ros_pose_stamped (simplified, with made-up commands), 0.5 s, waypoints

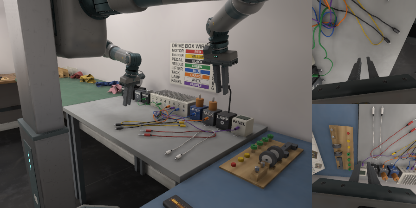R 481 -415 250, 25 0 -97, 6 100 1, 23. L 378 139 93, -5 22 -97, -97 -26 -1, 22. Base. Camera -338 -924 460, 64 72 -28, 75 -66 0
right_pose: {position: {x: 0.4809, y: -0.4150, z: 0.2497}, orientation: {x: 0.033, y: 0.992, z: 0.003, w: 0.125}}
right_gripper: {position: 0.0226}
left_pose: {position: {x: 0.3784, y: 0.1392, z: 0.0929}, orientation: {x: -0.788, y: 0.605, z: 0.089, w: 0.072}}
left_gripper: {position: 0.0217}
base: {forward: 0.0000, left: 0.0000, turn_left: 0.000}

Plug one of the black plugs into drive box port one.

right_pose: {position: {x: 0.4511, y: -0.4654, z: 0.2942}, orientation: {x: 0.044, y: 0.992, z: -0.002, w: 0.122}}
left_pose: {position: {x: 0.2783, y: 0.0639, z: 0.0741}, orientation: {x: -0.949, y: 0.293, z: 0.107, w: 0.037}}
base: {forward: 0.0001, left: 0.0000, turn_left: 0.000}
